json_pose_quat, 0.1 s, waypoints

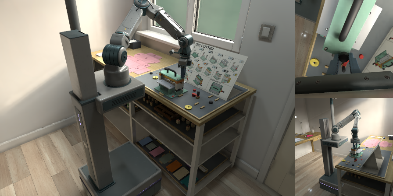R 453 -162 154, 0 1 -100, 88 47 1, 23. Base. Camera -489 -985 738, 53 67 -52, 78 -62 -2
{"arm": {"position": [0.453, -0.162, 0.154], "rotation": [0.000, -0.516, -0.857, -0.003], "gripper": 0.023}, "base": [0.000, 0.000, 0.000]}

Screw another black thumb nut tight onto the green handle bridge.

{"arm": {"position": [0.452, -0.163, 0.154], "rotation": [0.001, -0.504, -0.863, 0.001], "gripper": 0.034}}
